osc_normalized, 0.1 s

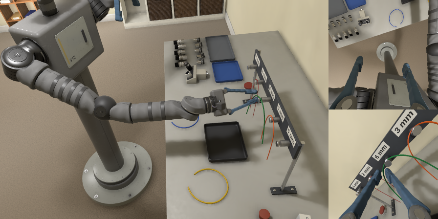R 872 84 1038, 80 60 0, 44 -60 -67, 12. L 303 154 1275, 0 0 -100, 2 -100 0, 124. Camera 969 -689 1752, -39 58 -71, 88 46 -11

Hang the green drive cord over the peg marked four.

[0.000, 0.000, 0.000, 0.000, 0.000, 0.000, 1.00, 0.000, 0.000, 0.000, 0.000, 0.000, 0.000, -1.00]
